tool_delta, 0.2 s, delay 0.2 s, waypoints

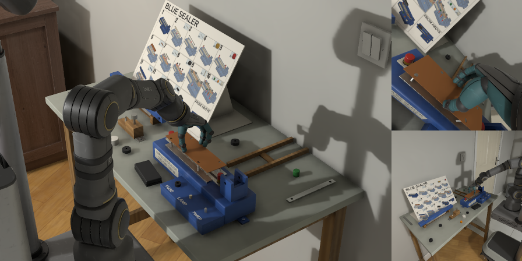R -9 919 1370, 0 100 0, 83 0 56, 43, tips 13 12 104, 18 67 105, 3 69 105. Base. Camera 1018, 0 54 84, 100 0 0

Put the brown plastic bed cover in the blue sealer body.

R499500504500500500485t502519496i500491499m500492498 B500500500
